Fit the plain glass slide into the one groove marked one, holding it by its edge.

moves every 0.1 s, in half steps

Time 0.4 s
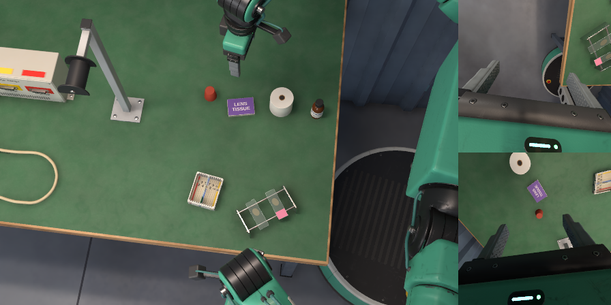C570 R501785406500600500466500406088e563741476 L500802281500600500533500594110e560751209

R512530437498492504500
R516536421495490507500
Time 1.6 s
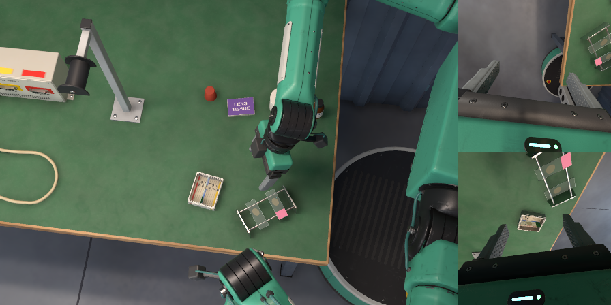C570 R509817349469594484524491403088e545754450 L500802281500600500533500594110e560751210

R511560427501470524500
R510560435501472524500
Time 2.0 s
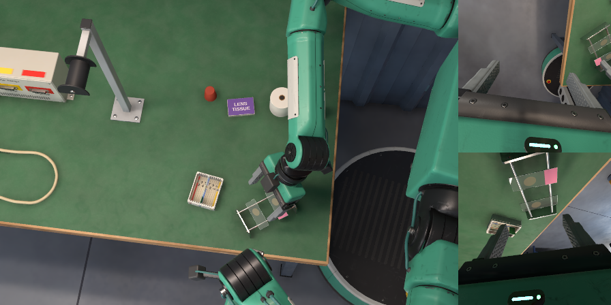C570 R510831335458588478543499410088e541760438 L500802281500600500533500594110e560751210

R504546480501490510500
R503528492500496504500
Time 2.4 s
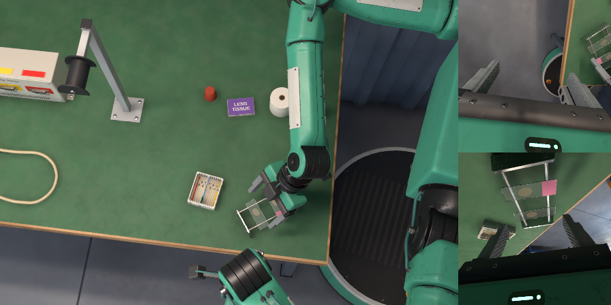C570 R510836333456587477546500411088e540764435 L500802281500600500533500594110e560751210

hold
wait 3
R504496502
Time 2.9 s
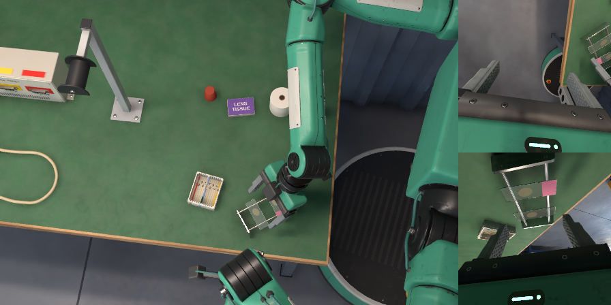C570 R510836333456587477546500411088e540764435 L500802281500600500533500594110e560751210

hold
hold
hold
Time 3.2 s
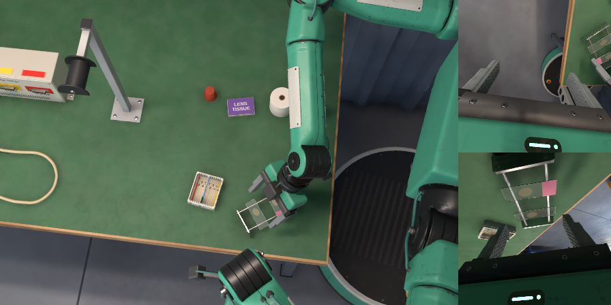C570 R510836333456587477546500411088e540764436 L500802281500600500533500594110e560751210

R504506500498500504500
R506514501497500506500
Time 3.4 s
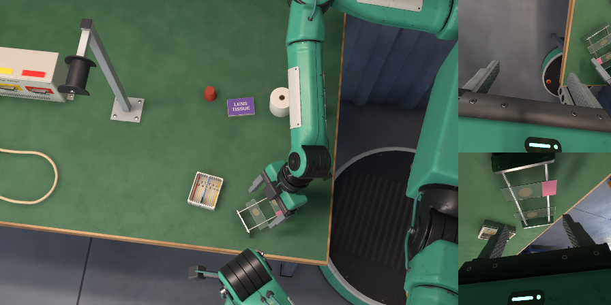C570 R511837333455586476546500411088e540765436 L500802281500600500533500594110e560751210

R506522501497500506500
R504524500497500506500
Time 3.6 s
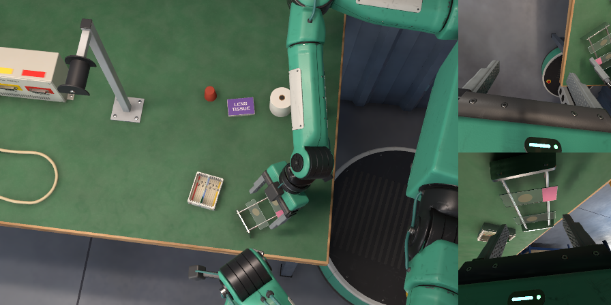C570 R511838333454585476546500411088e540766436 L500802281500600500533500594110e560751210

R504524500
R504522500
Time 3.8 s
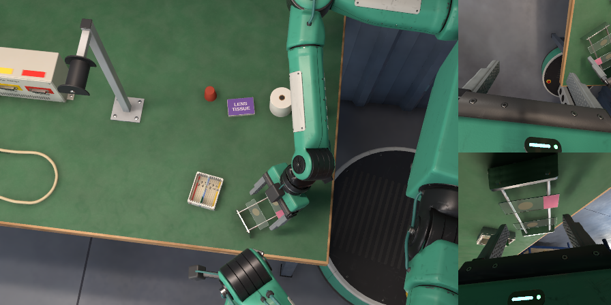C570 R511842333452584475546500411088e539768436 L500802281500600500533500594110e560751210

R502516500500500502500
R502508502
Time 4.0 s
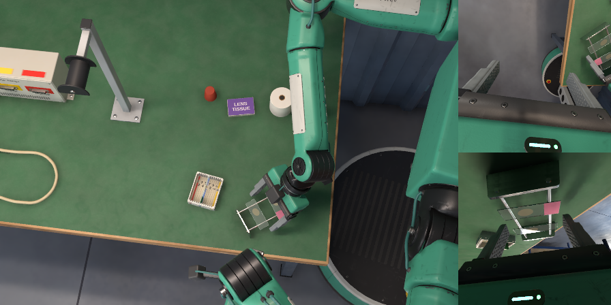C570 R511844333451584475546500411088e539770435 L500802281500600500533500594110e560751210

R502502502
hold
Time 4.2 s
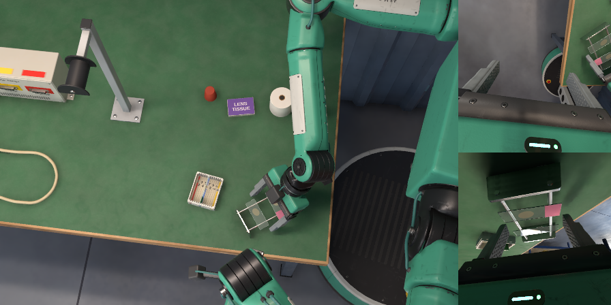C570 R511845333451584475546500411088e539770435 L500802281500600500533500594110e560751210

hold
R502500500
R502502500500500500497
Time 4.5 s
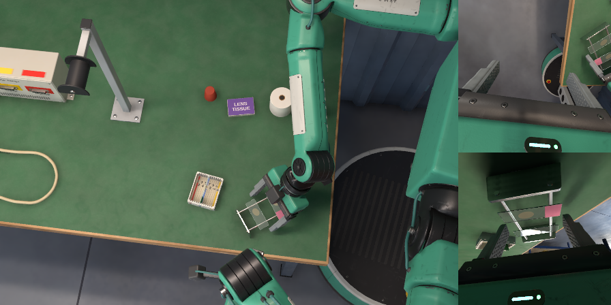C570 R511845333451584475546500411087e539770435 L500802281500600500533500594110e560751210

hold
R504498500500500500497
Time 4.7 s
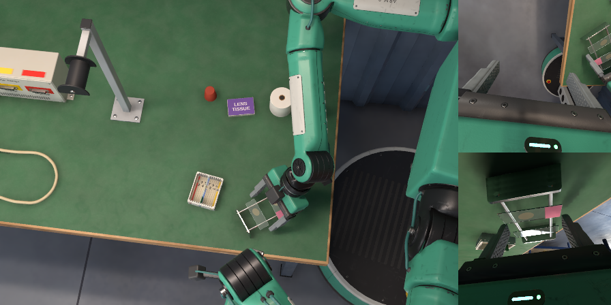C570 R511845333451584475546500411082e539771435 L500802281500600500533500594110e560751210

hold
R502498502500500500497
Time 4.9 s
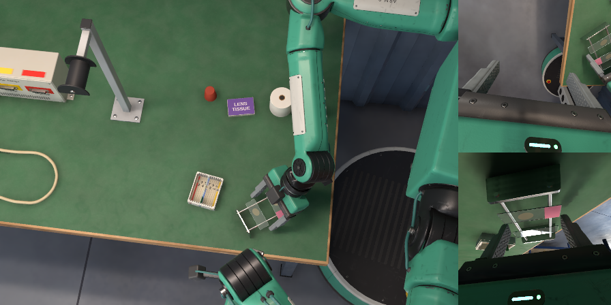C570 R511845333452584475546500411079e539771435 L500802281500600500533500594110e560751210

R502498502
R502498502498500500497
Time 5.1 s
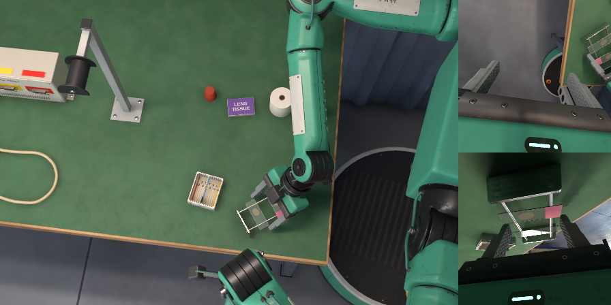C570 R511845333452584475546500411076e539770435 L500802281500600500533500594110e560751210

hold
R502498500500500500497
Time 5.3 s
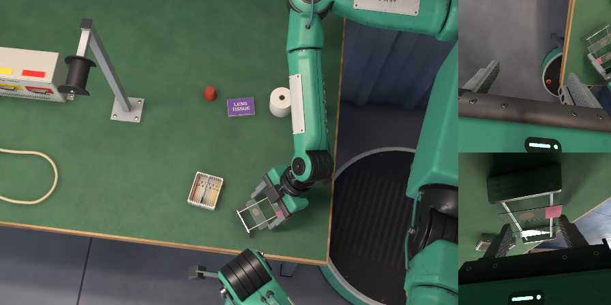C570 R511845333452584475546500411075e539771436 L500802281500600500533500594110e560751210

hold
R502498500500500502497
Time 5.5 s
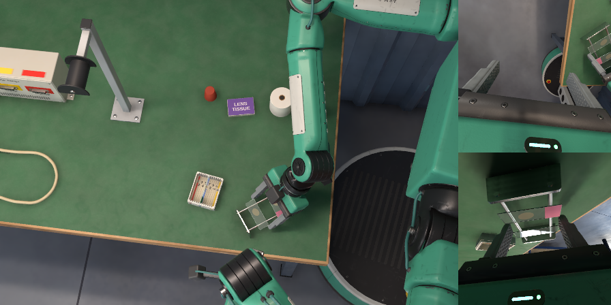C570 R511845333452584475546500411074e539771435 L500802281500600500533500594110e560751210

hold
R504498502500500500500
hold
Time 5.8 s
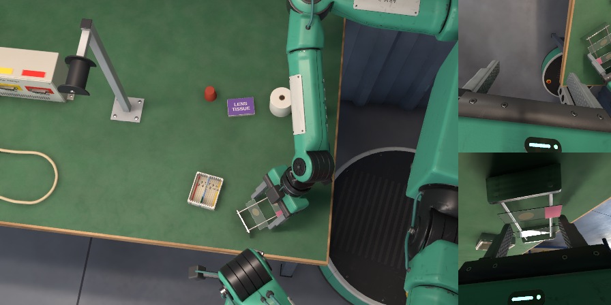C570 R511845333451584475546500411074e539771436 L500802281500600500533500594110e560751210

R502498500
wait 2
R502480502
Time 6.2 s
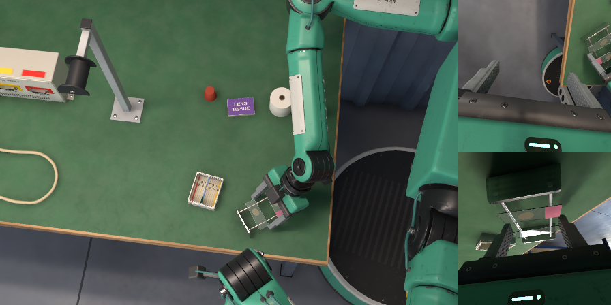C570 R511845333451584475546500411074e539771435 L500802281500600500533500594110e560751210

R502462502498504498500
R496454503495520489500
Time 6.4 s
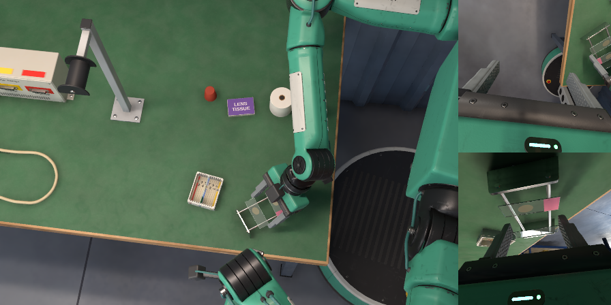C570 R511841333452584475545499411074e539768436 L500802281500600500533500594110e560751210

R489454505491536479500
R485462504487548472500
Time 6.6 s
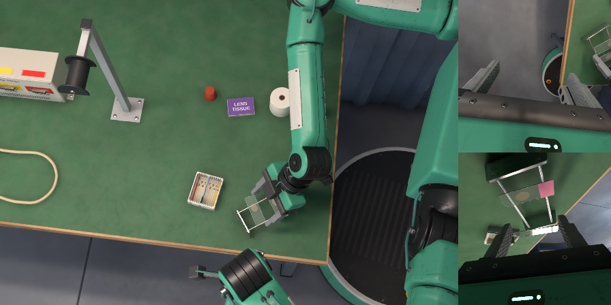C570 R510836334455587478532493406074e539767436 L500802281500600500533500594110e560751210

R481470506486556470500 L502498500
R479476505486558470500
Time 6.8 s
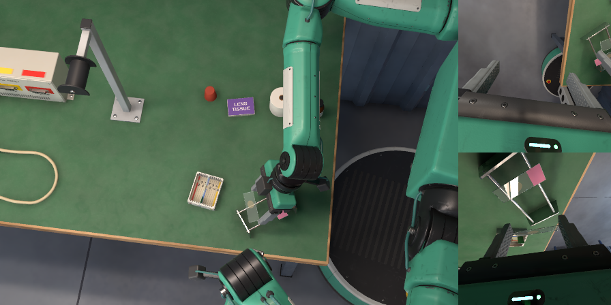C570 R507833334461591482510485402074e539768435 L500802281500600500533500594110e560751210

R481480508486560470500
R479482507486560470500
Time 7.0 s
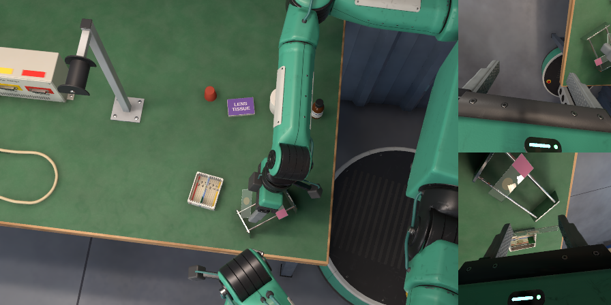C570 R505831335469594485485480403074e539769434 L500802281500600500533500594110e560751210

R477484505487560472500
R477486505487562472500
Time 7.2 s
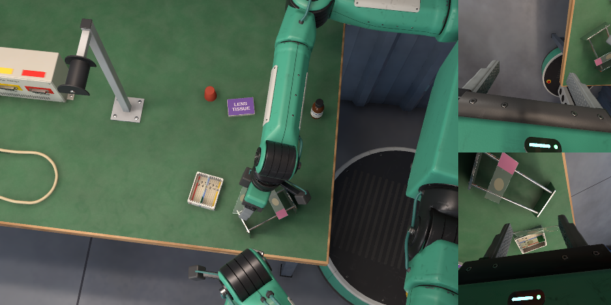C570 R502830335476596487461478411074e539771433 L500802281500600500533500594110e560751210

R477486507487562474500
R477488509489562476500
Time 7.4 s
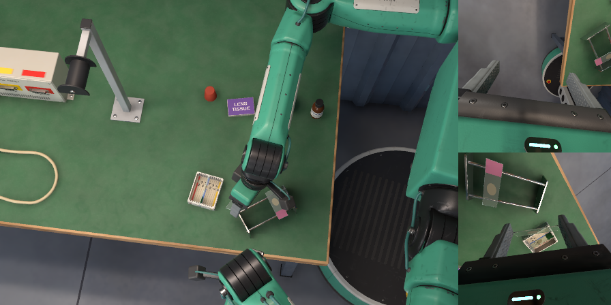C570 R499828336483598487438479424074e539772432 L500802281500600500533500594110e560751210

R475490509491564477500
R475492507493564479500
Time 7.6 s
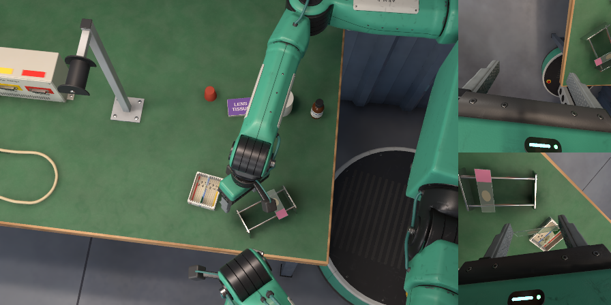C570 R496827337489599487420483443074e538773430 L500802281500600500533500594110e560751210

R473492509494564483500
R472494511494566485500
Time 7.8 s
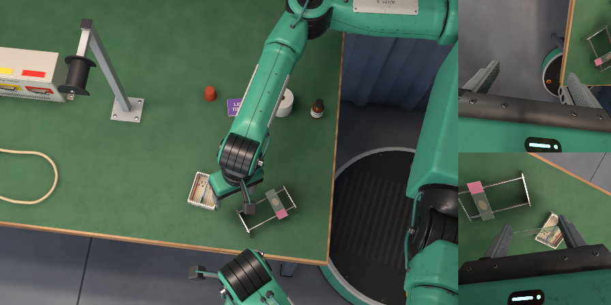C570 R493827338493599487407489465074e538774429 L500802281500600500533500594110e560751210

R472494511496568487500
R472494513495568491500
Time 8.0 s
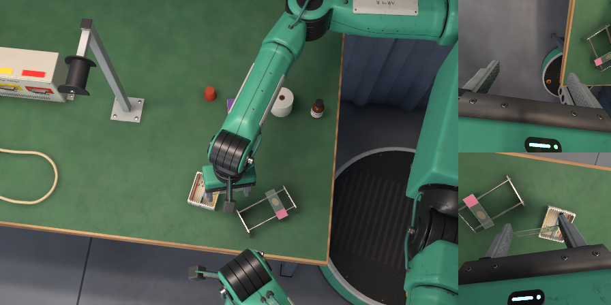C570 R490826339495599486401494491074e538774428 L500802281500600500533500594110e560751210

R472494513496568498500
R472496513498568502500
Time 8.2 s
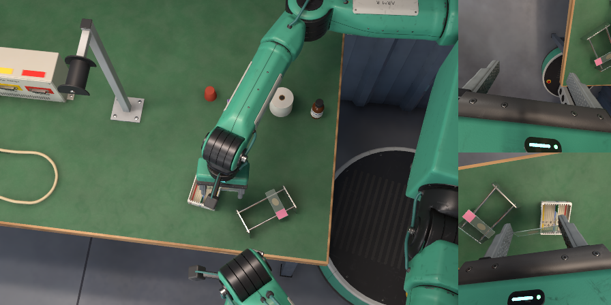C570 R486826340493599486402495517074e538774428 L500802281500600500533500594110e560751210

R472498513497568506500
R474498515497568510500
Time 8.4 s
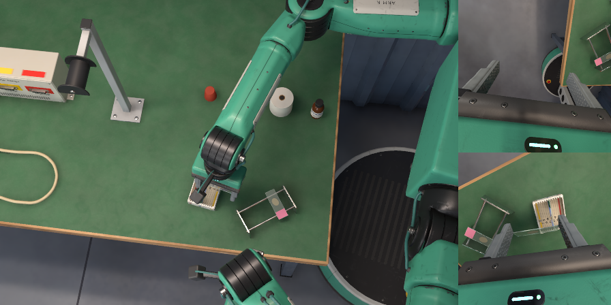C570 R483826342488599488409494542074e538773428 L500802281500600500533500594110e560751210

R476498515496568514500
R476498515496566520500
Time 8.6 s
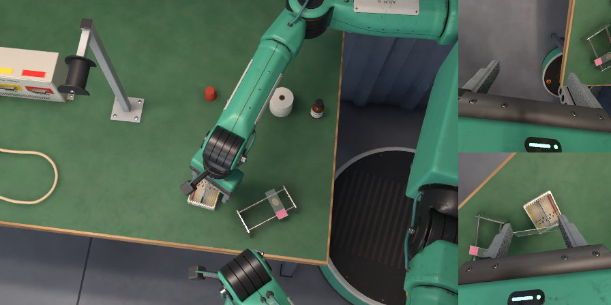C570 R480826343481598491424491564074e538772428 L500802281500600500533500594110e560751210

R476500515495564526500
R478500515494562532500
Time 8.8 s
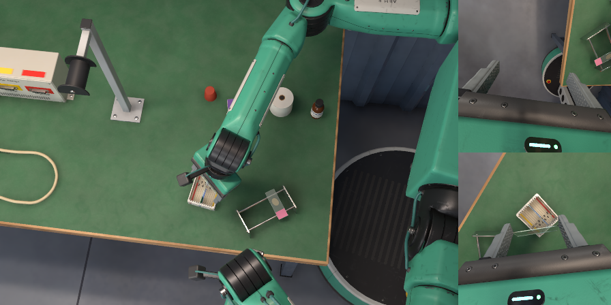C570 R477826345470595496443486581074e538770429 L500802281500600500533500594110e560751210

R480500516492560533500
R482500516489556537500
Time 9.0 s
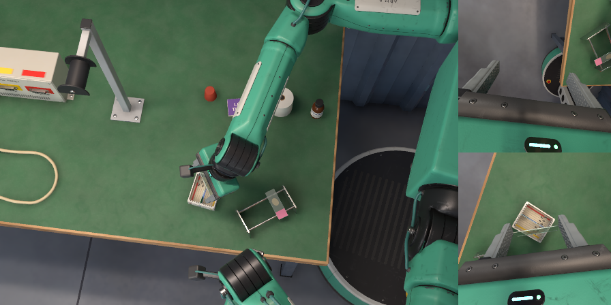C570 R474826346457590502466482592074e538769429 L500802281500600500533500594110e560751210

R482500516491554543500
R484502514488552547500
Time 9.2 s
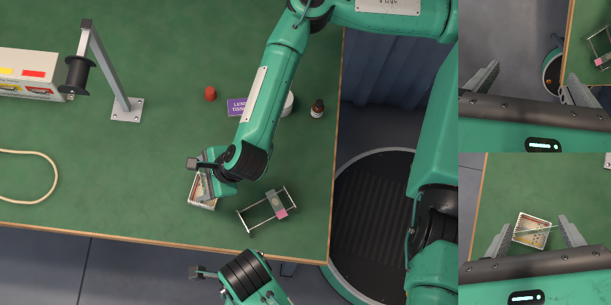C570 R472827348444583509488482598074e538769429 L500802281500600500533500594110e560751210

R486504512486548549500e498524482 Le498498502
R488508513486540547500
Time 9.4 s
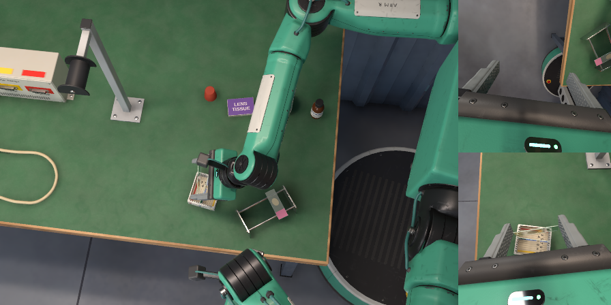C570 R470827349432572516510487599074e538771427 L500802281500600500533500594110e560751210

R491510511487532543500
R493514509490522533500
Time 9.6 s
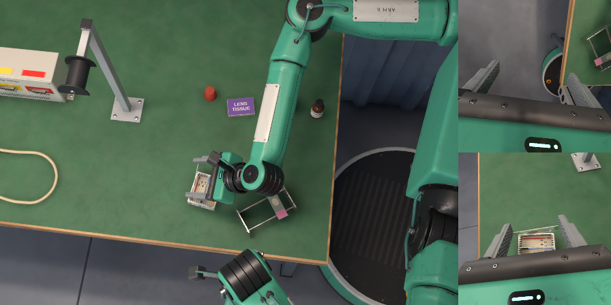C570 R469829351424561522524494597074e538774425 L500802281500600500533500594110e560751210

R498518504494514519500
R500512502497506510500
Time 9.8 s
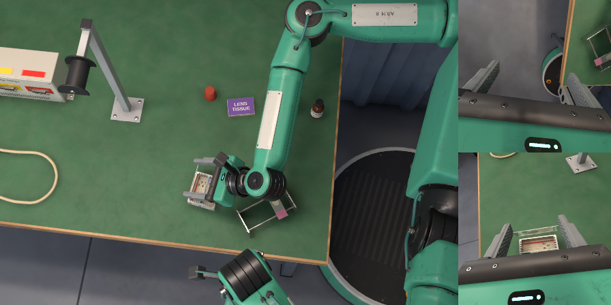C570 R468831351420555525529499596074e538777424 L500802281500600500533500594110e560751210

hold
hold
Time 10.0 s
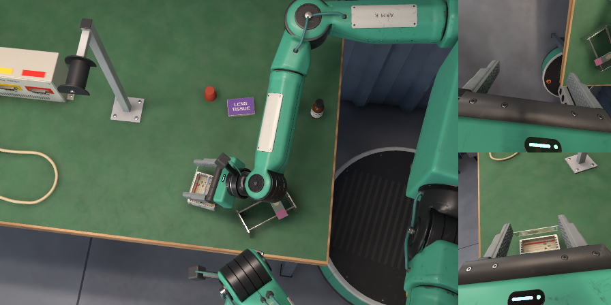C570 R468832351420554525530500595074e538777423 L500802281500600500533500594110e560751210

R504498502
R504498502500502498500
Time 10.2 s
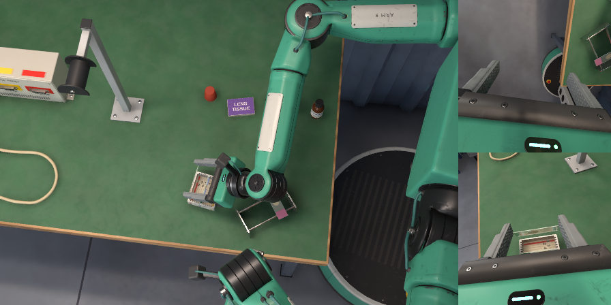C570 R468832351420554525530500595074e538777424 L500802281500600500533500594110e560751210

R502504500499502492500
R500510498496500487500
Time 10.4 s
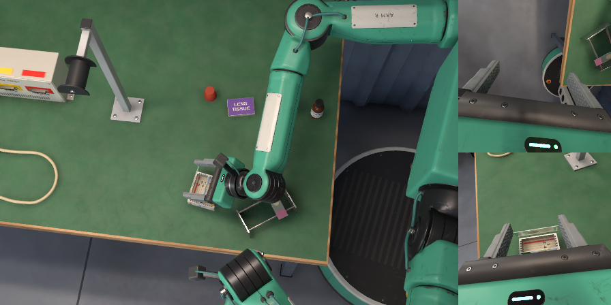C570 R468833351422557525530499595074e538778423 L500802281500600500533500594110e560751210

R500514500496500487500
R500518500497500490500
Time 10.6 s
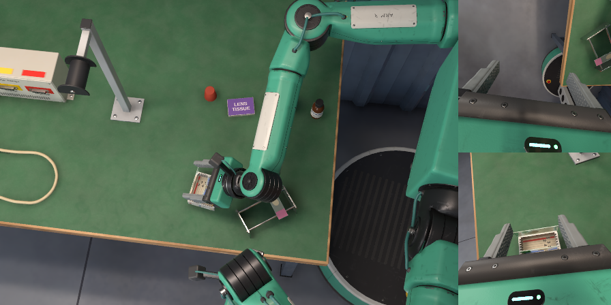C570 R468835351425561525531499595074e538779423 L500802281500600500533500594110e560751210

R502518500
R502516500
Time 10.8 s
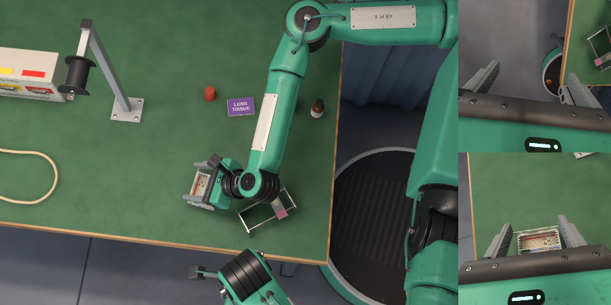C570 R468837351426562524530499595074e538780423 L500802281500600500533500594110e560751210

R502512502498500500500
R502508500
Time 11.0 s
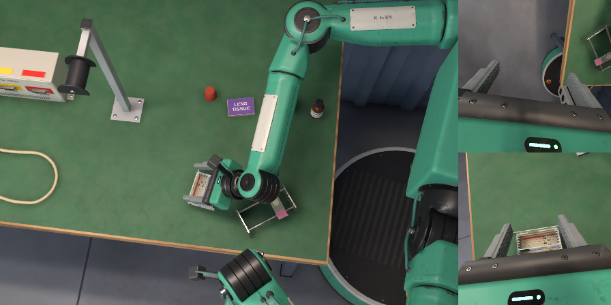C570 R468838351426563524531500595074e538781423 L500802281500600500533500594110e560751210

hold
hold
R504498502
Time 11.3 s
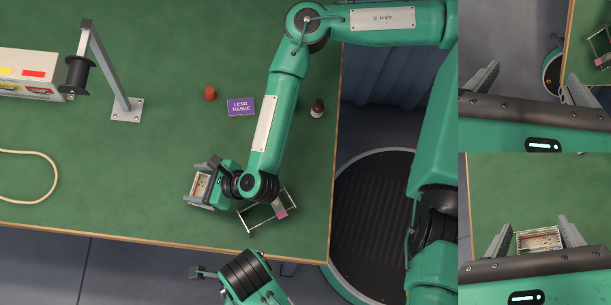C570 R468839351426563524530500595074e538782423 L500802281500600500533500594110e560751210

hold
hold
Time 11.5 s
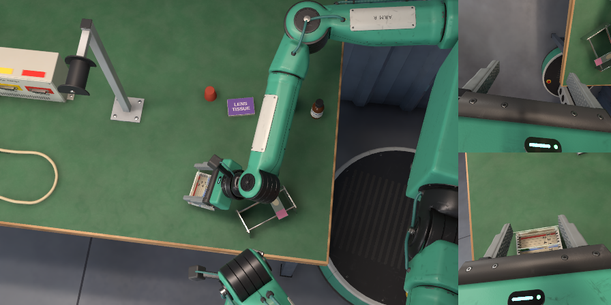C570 R468839351426563524530500595074e538782423 L500802281500600500533500594110e560751210

R502500500
R502500500502498502500
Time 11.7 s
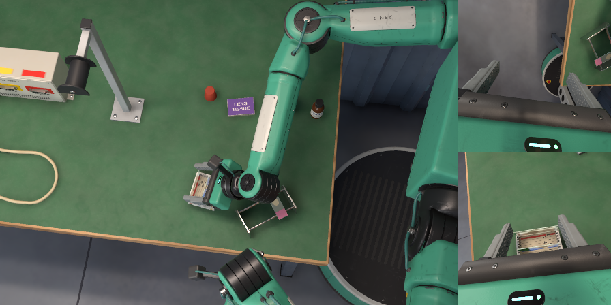C570 R468839351426563524530500595074e538782423 L500802281500600500533500594110e560751210

R502504500
R502506500
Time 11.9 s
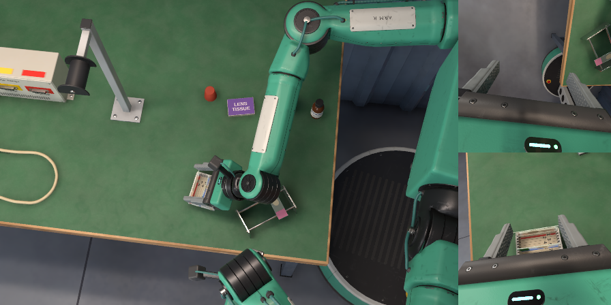C570 R468840351425562524530499596074e538782423 L500802281500600500533500594110e560751210

R502508502
R504510502
